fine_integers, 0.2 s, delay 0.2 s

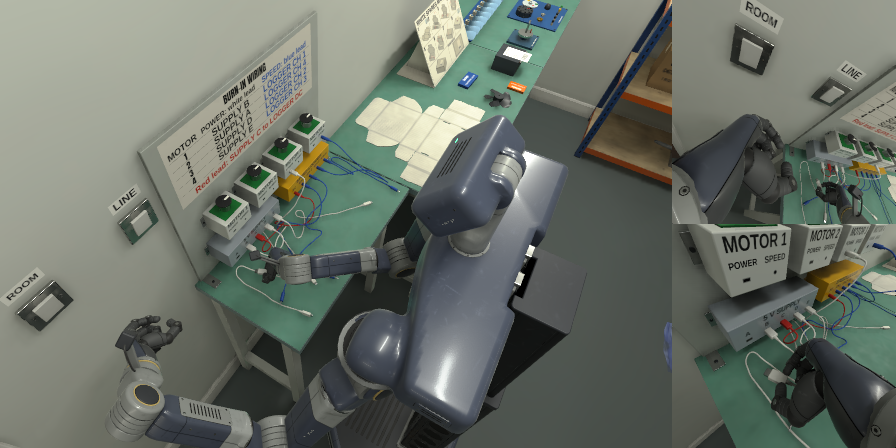R 503 14 98, 35 32 -88, 48 -87 -13, 5, tips 19 32 107, 18 60 108, 7 45 62, -10 43 56, -22 42 51. L 496 315 371, 8 -87 -48, -94 -23 26, 11, tips 17 -28 106, 17 -66 108, 7 -43 74, -10 -40 66, -21 -39 60. Base. Camera 30 464 1216, 28 -51 -81, -86 -51 2
50259,1423,9822,-27549,-6701,-6236,486,1937,3227,10686,1806,5956,10824,655,4471,6222,-1043,4299,5565,-2194,4226,5094,49596,31480,37086,18170,-12133,8168,1104,1736,-2824,10623,1740,-6567,10762,667,-4289,7404,-993,-4026,6583,-2128,-3885,5970,0,0,0

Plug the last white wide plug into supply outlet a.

54514,879,8761,-29219,-1182,-7297,0,2114,5005,9710,2156,4355,9774,657,4443,6286,-1057,4269,5569,-2150,4221,5091,49598,31471,37084,18165,-12134,8167,1110,1723,-2788,10622,1728,-6554,10762,664,-4292,7415,-999,-4022,6569,-2100,-3880,5978,3,2,0
